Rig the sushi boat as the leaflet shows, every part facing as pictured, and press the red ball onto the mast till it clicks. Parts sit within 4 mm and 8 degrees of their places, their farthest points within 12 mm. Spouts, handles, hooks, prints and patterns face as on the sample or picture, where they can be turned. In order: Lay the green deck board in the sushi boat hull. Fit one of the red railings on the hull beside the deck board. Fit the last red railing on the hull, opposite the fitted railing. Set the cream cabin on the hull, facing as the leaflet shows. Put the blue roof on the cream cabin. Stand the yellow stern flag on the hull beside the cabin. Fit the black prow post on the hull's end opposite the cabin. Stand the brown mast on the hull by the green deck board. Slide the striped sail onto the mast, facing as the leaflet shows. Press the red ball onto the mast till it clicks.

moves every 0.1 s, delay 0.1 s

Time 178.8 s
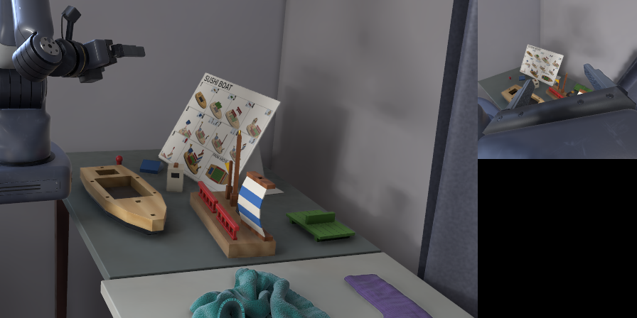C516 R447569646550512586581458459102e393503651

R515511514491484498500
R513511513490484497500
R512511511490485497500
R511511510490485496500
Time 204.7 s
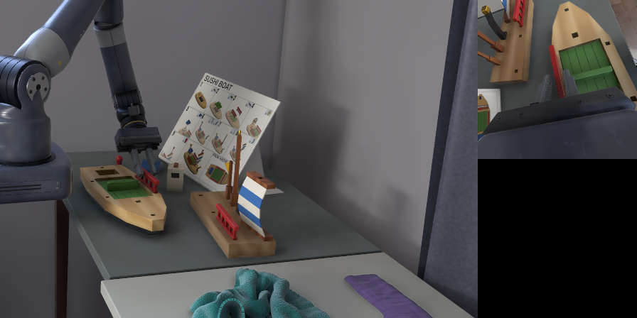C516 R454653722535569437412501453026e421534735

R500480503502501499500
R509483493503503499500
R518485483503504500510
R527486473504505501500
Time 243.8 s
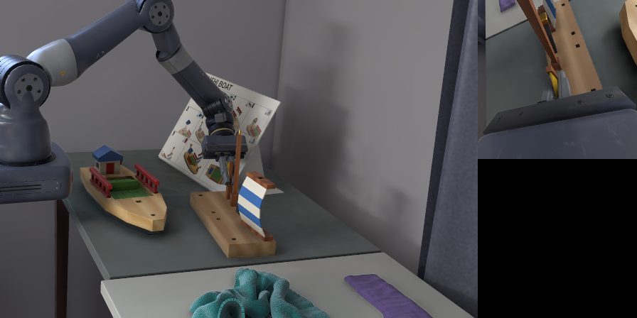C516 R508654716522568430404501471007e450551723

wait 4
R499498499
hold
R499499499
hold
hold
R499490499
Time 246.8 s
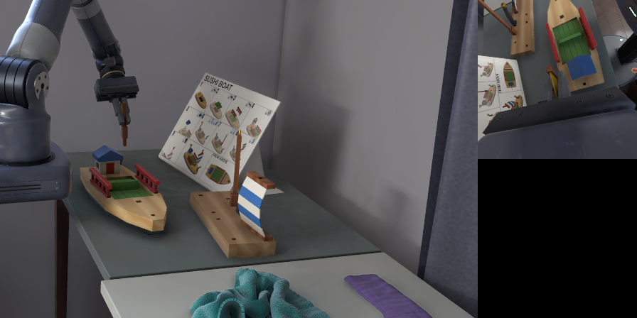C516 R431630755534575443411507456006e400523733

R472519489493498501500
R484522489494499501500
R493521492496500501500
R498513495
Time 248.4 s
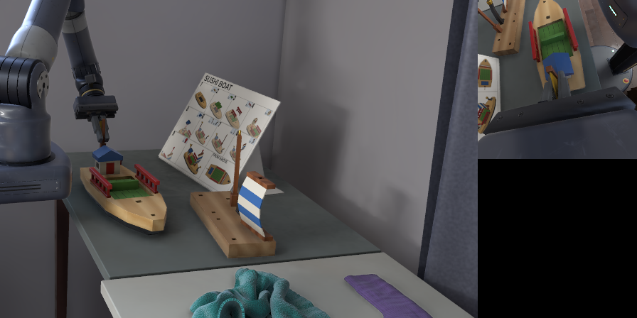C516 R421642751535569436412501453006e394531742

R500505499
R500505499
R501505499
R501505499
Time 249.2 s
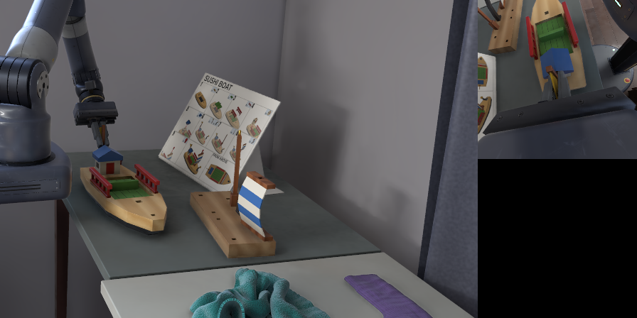C516 R421646751535569436412501453006e394534744

R500505499
R500505499
R500505499
R500506499
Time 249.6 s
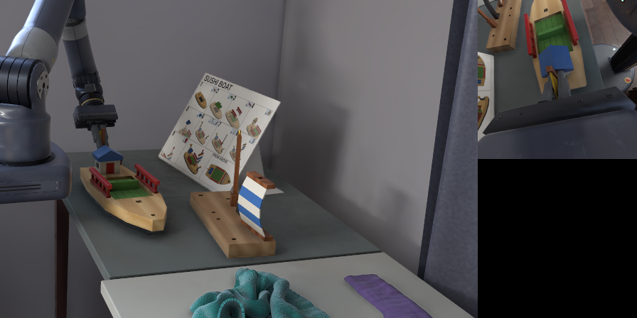C516 R421648751535569436412501453006e395535746

R501505499
R501504499
R501505498
R501505498
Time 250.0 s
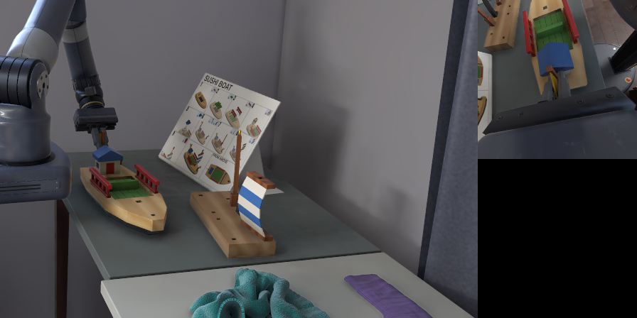C516 R421650751535569436412501453006e395537747

R501507497
R501509497
R501511497
R501500499
hold
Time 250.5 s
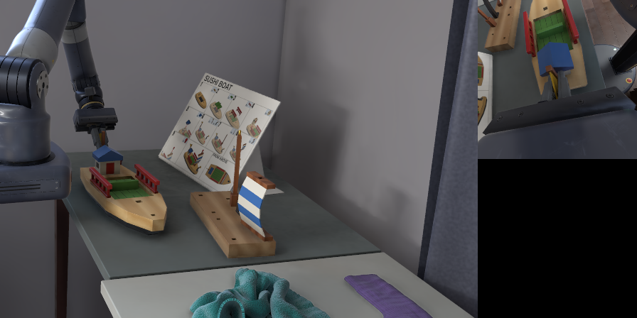C516 R421650751535568436412501453006e395537747

hold
R500500499
hold
hold
R500500499501500500515
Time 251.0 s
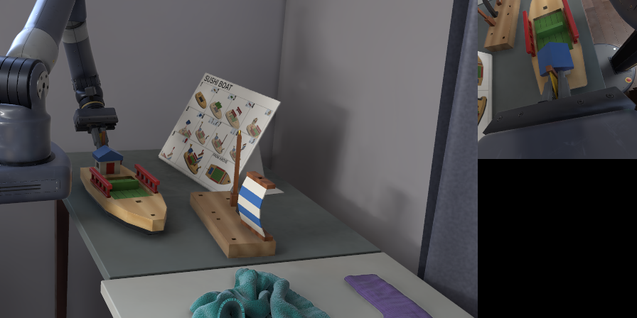C516 R421650751535569436412501453006e395537747

hold
R500499498
hold
R500499499
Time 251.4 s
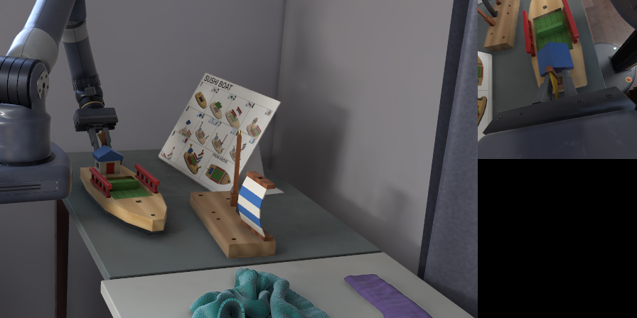C516 R421650751535569437412501453021e395536746

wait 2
R497489505
R494477510
R494468510
R497464508501500501500
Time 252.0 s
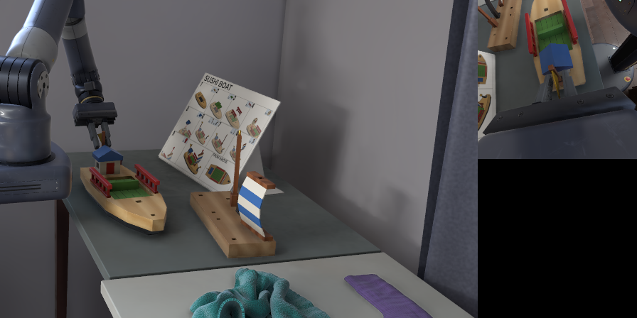C516 R420645754535569437412501453021e394534745

R502463503502501501500
R509465496503501502500
R520467488504501503500
R529471481505501503500
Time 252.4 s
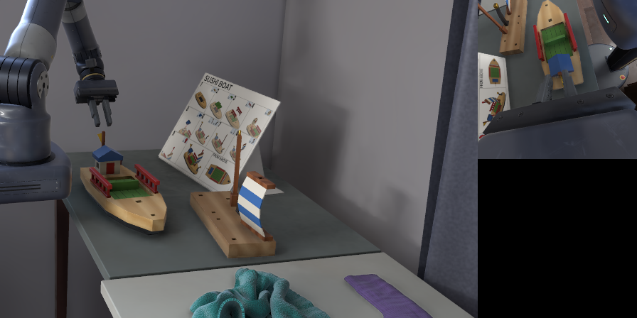C516 R420630755533572439411501454021e393524736

R535476477506502503500
R538479474507502503518
R541481472508502504500
R541482471508502504500
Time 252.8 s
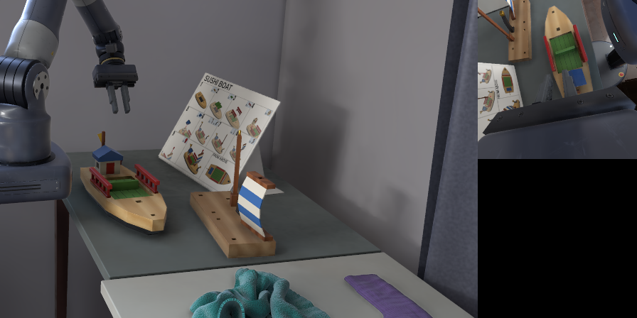C516 R435619746528579445410501456024e400514721

R541485472507502503500
R542486472507501503500
R541487472507501503500
R541488471507502503500
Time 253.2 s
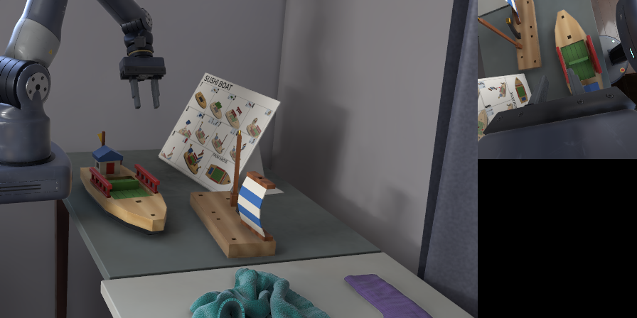C516 R453612734522586454409500458039e405508706

R542489472508502503500
R543490471508502503500
R543491471508502503500
R542493472507502503500
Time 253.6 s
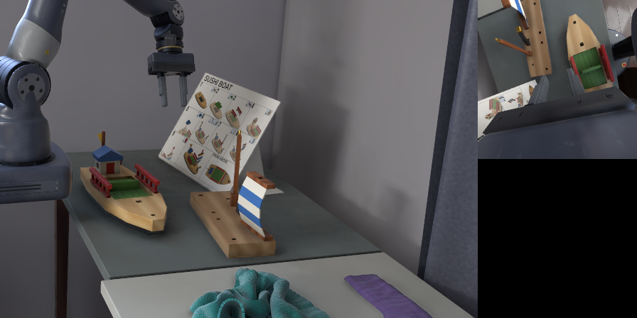C516 R472607721516592463408501461039e410506696

R543495471507502503500
R543496471508501502500
R543499471508501502500
R542503472507502502500
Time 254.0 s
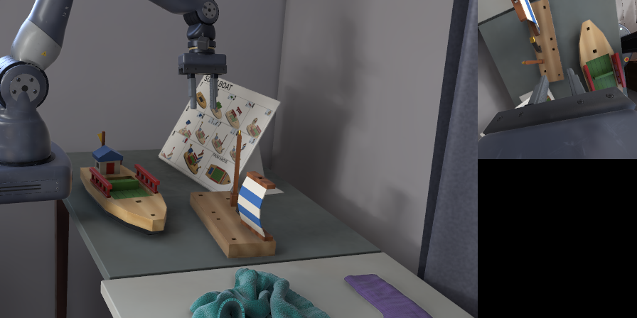C516 R490605708511596474407501463039e418508690

R541511472507502503500
R537517474508502503500
R530525479507502502500
R523532484507502501500
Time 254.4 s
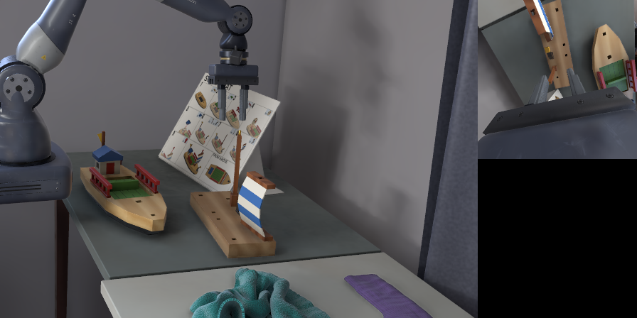C516 R508609696506599485406500466039e431513686

R515541491507501501500
R509548494507501502500
R504549497506502502500
R501546499505502501500
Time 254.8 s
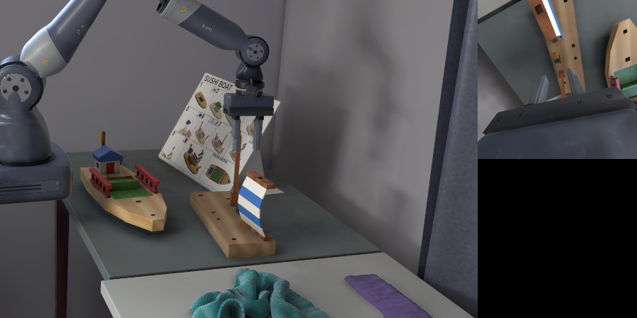C516 R516626691502600495405501468039e444522683

R499538500503501500500
R499528500
R499515500501500500500
hold
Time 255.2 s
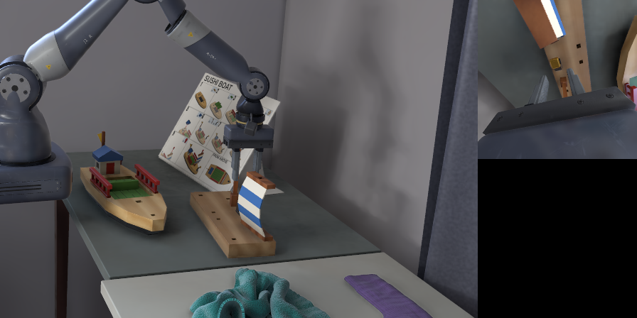C516 R517644691501600500405501470039e452530683

hold
hold
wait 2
R498499500
hold
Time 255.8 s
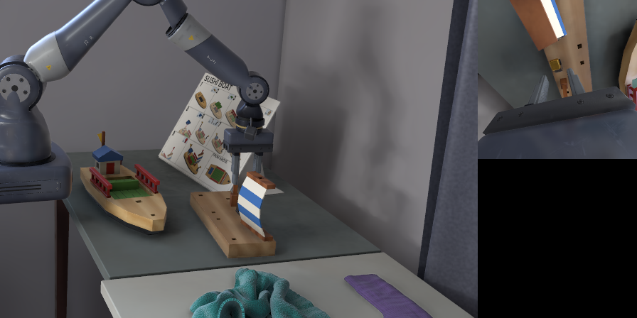C516 R517645691501600501405501470039e453531682

hold
hold
R499507500500501500500
R499515499500502500500
R499518499499502500500
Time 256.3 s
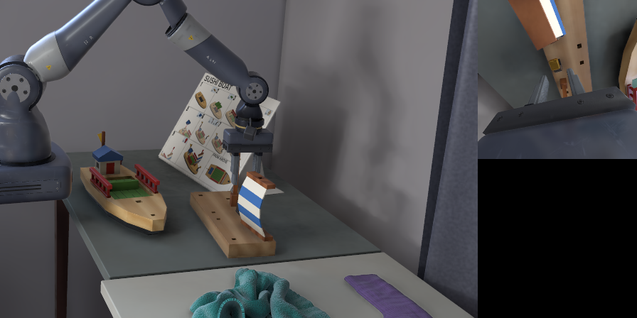C516 R516646691501600500404501470039e453531683

R499517499
R500516500500501499500
R500513500500501500460
R499507500500500500500
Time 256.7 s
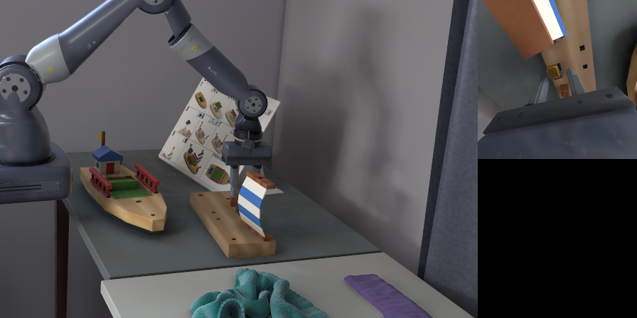C516 R516654691501600500404501473039e456535683

R499503500
hold
hold
hold
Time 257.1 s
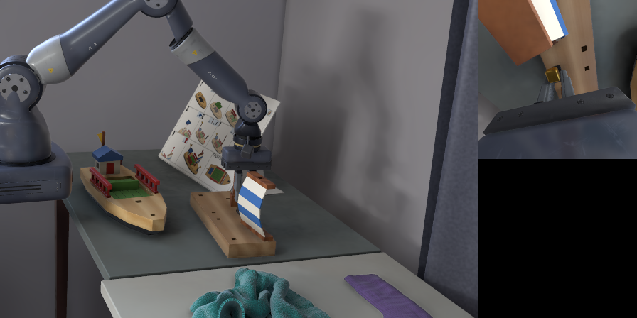C516 R516656691501600500404501473016e457537683

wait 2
R499491499
R499483499
R498478499
R495477497
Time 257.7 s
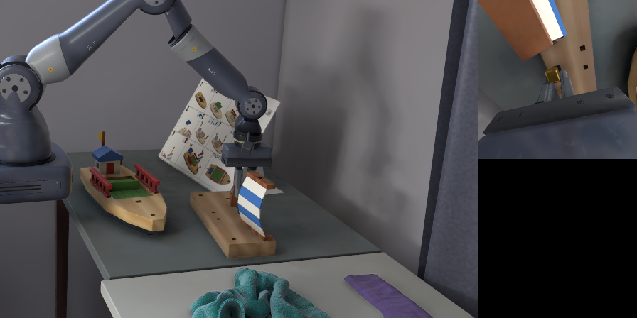C516 R516653691501600500404501473015e456535683

R487479493500499500500
R477482488500497500500
R467484483500496500500
R460486479500495500500
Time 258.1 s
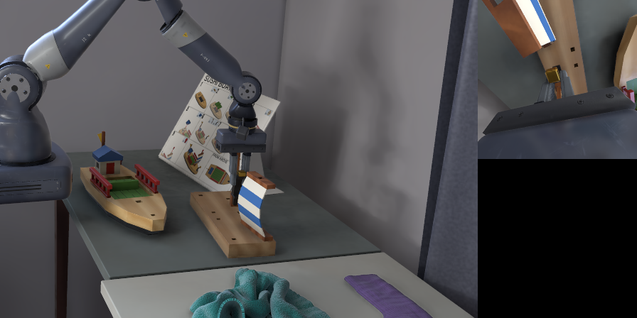C516 R511644688502600500404501471015e449527681

R457489478500495501500
R456491478500495501500
R454493477500494500500
R455495477500494500500
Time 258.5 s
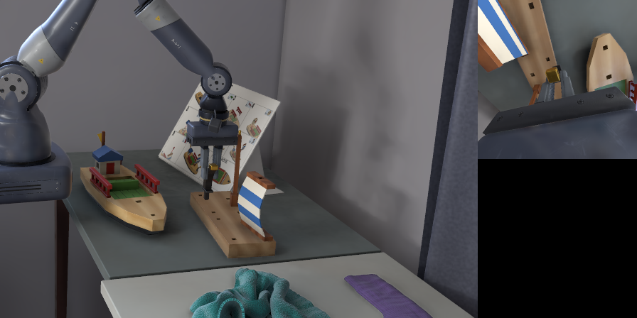C516 R493639679501600500407501464015e437516676

R455498477500494501500
R459501479500495501500
R466504483500496500500
R474508487500497500500
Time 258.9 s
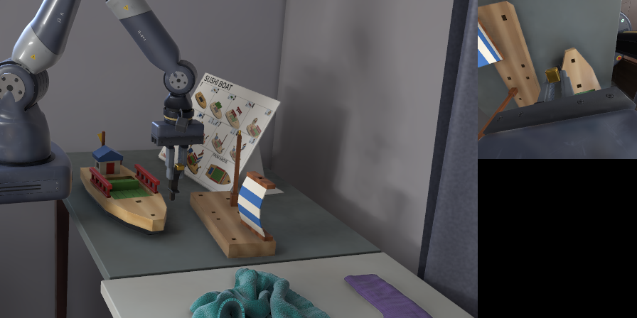C516 R474638670501600500410501456015e426510672

R484512492
R493514496
R498509499
hold
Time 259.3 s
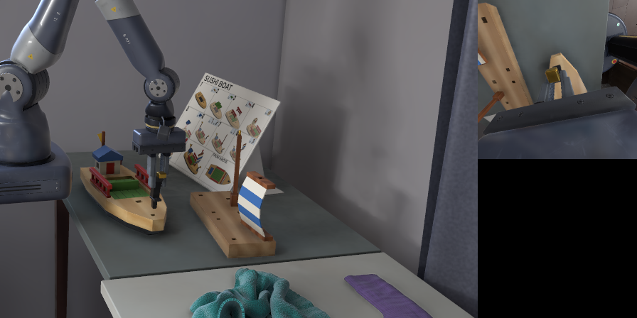C516 R466643666501600500412501453015e427510669

hold
hold
R500501499
R500503499
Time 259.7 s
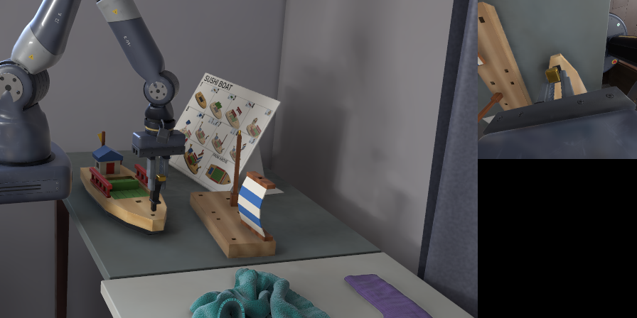C516 R466644666501600500412501453015e427510669

R500505499
R500505499
R500505499
R500505500
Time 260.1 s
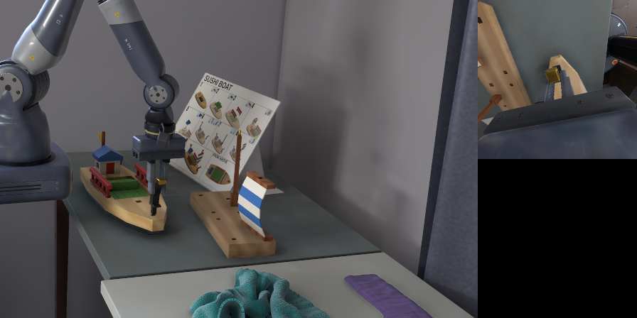C516 R466646665501600500412501453015e429511669

R500505500
R500505500
R499505500
R499505500
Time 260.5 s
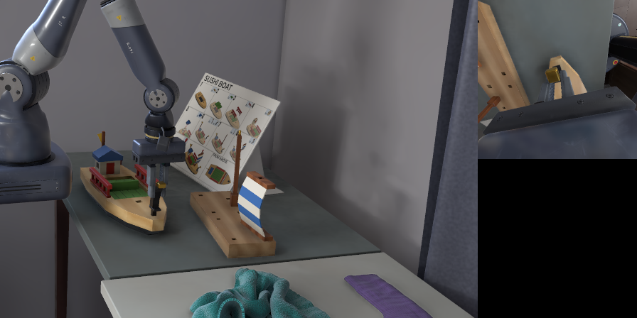C516 R466648665501600500412501453015e431513669

R500506500
R500506500
R500506500
R499506500
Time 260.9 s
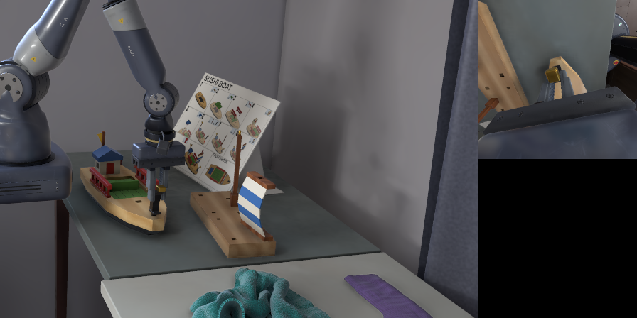C516 R466651665501600500412501453015e433514669

R499506500
R500506500
R500506500
R500507500
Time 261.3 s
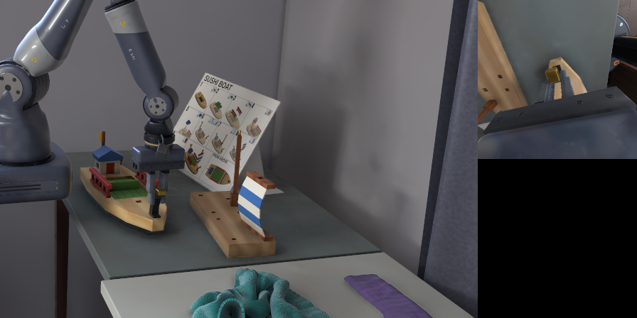C516 R466652666501600500412501453015e435515668

R500510500
R500512500
R500500500
hold
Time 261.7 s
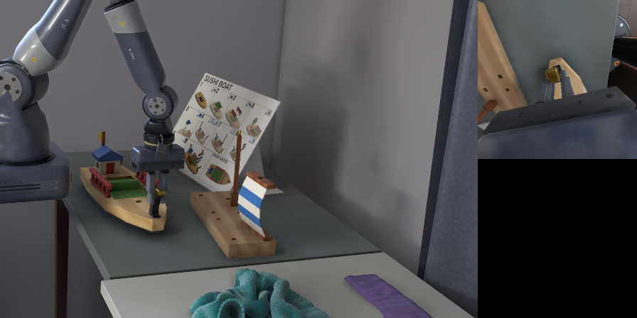C516 R466652666502600500412501453015e436515669

hold
hold
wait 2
R500500500500500500514
hold
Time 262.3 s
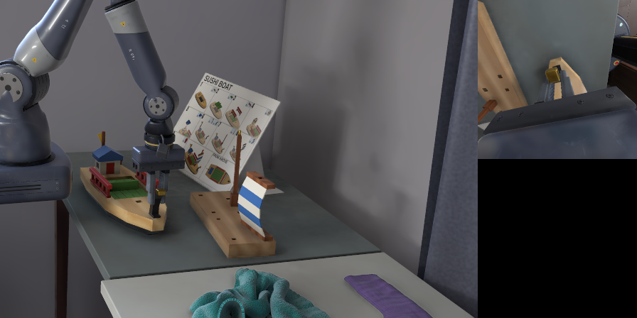C516 R466652666501600500412501453015e435515668

hold
hold
R499499499
hold
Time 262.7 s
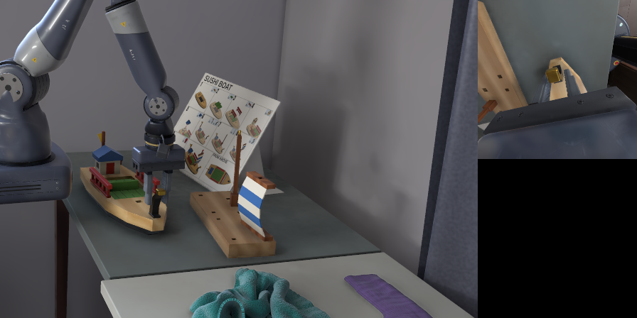C516 R467653666501600500412501453029e436515668

hold
R500500500
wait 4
R500500500
hold
hold
R499489500
R499478500
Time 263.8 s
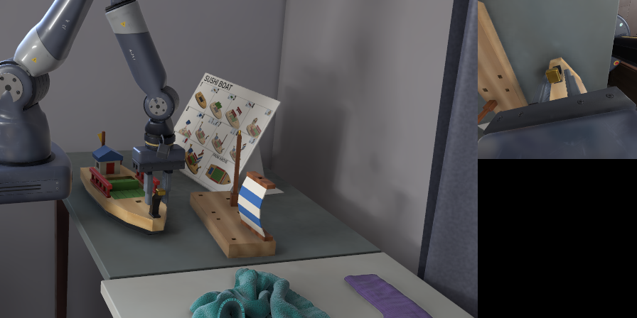C516 R467653665501600500412501453029e436515668

R499475503
R501478507499500500500
R504483515496501498500
R506489525494502497505
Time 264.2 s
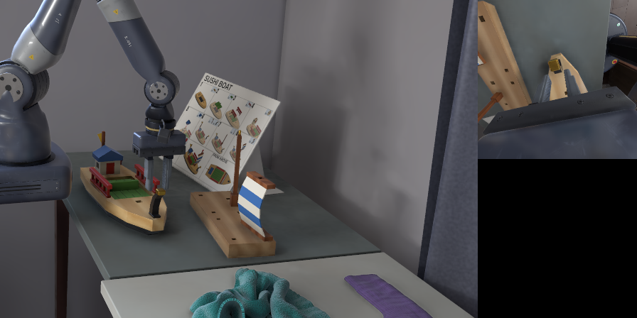C516 R467643667501600499412501453029e427510670

R509492534490504495500
R512493539487505494500
R514495542485505493500
R516497541485506493500
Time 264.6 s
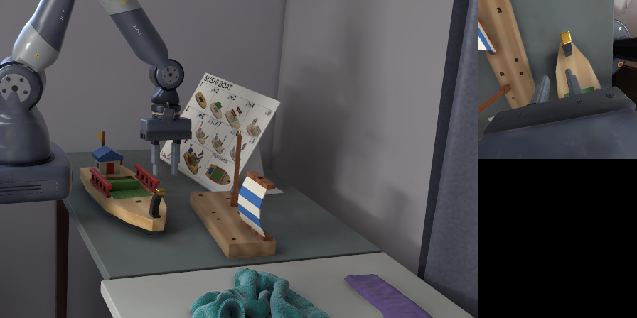C516 R471639681507599485409500458034e424509681

R519497541485506493500
R521498541484506493500
R523500539484506493500
R526500537484506494500
